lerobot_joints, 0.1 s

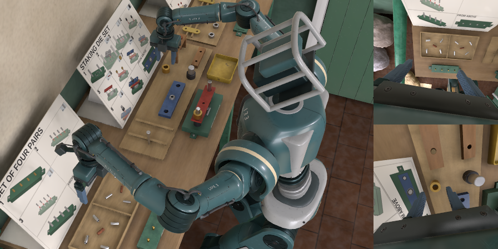R joints 95 36 -106 63 -80 81 -74, 585 -284 76, -1 0 -100, -99 -16 1, 50. L joints -19 119 28 92 118 -95 15, 412 436 282, 0 0 -100, 0 -100 0, 110. Torso joints 387. Base. Camera -191 1102 1608, 28 -57 -77, -89 -46 2
{"right_j1.pos": 95.4, "right_j2.pos": 35.8, "right_j3.pos": -106.4, "right_j4.pos": 62.9, "right_j5.pos": -79.7, "right_j6.pos": 81.0, "right_j7.pos": -73.5, "right_grip.pos": 46, "left_j1.pos": -19.0, "left_j2.pos": 119.0, "left_j3.pos": 27.8, "left_j4.pos": 91.9, "left_j5.pos": 117.6, "left_j6.pos": -94.7, "left_j7.pos": 14.9, "left_grip.pos": 100, "t1.pos": 386.9, "forward.pos": 0.0, "left.pos": 0.0, "turn_left.pos": 0.0}

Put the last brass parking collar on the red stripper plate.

{"right_j1.pos": 94.5, "right_j2.pos": 35.7, "right_j3.pos": -106.6, "right_j4.pos": 62.9, "right_j5.pos": -80.2, "right_j6.pos": 79.9, "right_j7.pos": -73.6, "right_grip.pos": 46, "left_j1.pos": -19.0, "left_j2.pos": 119.0, "left_j3.pos": 27.8, "left_j4.pos": 91.9, "left_j5.pos": 117.6, "left_j6.pos": -94.7, "left_j7.pos": 14.9, "left_grip.pos": 100, "t1.pos": 386.9, "forward.pos": 0.0, "left.pos": -0.2, "turn_left.pos": 0.0}
